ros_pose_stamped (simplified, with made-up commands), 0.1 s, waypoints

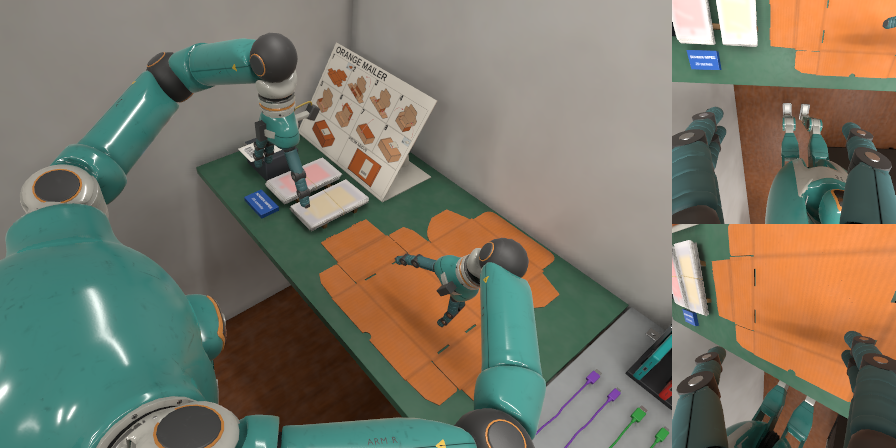R 573 -103 106, -4 53 -85, 16 -83 -53, 126, tips 0 -75 146, 12 74 147, -12 74 147. L 412 154 295, 0 0 -100, 0 -100 0, 126, tips 0 75 145, 12 -74 147, -12 -74 147. Base. Camera 84 -443 840, 43 57 -70, 81 -59 2
right_pose: {position: {x: 0.5734, y: -0.1027, z: 0.1063}, orientation: {x: -0.958, y: -0.081, z: -0.005, w: 0.276}}
right_gripper: {position: 0.1261}
right_thumb: {thumb_x: 0.0000, thumb_y: -0.0750, thumb_z: 0.1455}
right_index: {index_x: 0.0115, index_y: 0.0737, index_z: 0.1467}
right_middle: {middle_x: -0.0115, middle_y: 0.0737, middle_z: 0.1467}
left_pose: {position: {x: 0.4123, y: 0.1539, z: 0.2952}, orientation: {x: 1.000, y: 0.000, z: 0.000, w: 0.000}}
left_gripper: {position: 0.1261}
left_thumb: {thumb_x: 0.0000, thumb_y: 0.0751, thumb_z: 0.1454}
left_index: {index_x: 0.0115, index_y: -0.0740, index_z: 0.1466}
left_middle: {middle_x: -0.0115, middle_y: -0.0740, middle_z: 0.1466}
base: {forward: 0.0000, left: 0.0000, turn_left: 0.000}

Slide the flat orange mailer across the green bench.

right_pose: {position: {x: 0.5783, y: -0.1244, z: 0.1055}, orientation: {x: -0.972, y: -0.075, z: -0.001, w: 0.221}}
right_thumb: {thumb_x: 0.0000, thumb_y: -0.0749, thumb_z: 0.1456}
right_index: {index_x: 0.0115, index_y: 0.0736, index_z: 0.1468}
right_middle: {middle_x: -0.0115, middle_y: 0.0736, middle_z: 0.1468}
left_pose: {position: {x: 0.4117, y: 0.1547, z: 0.2959}, orientation: {x: 1.000, y: 0.000, z: 0.000, w: 0.000}}
base: {forward: -0.0002, left: 0.0000, turn_left: 0.000}
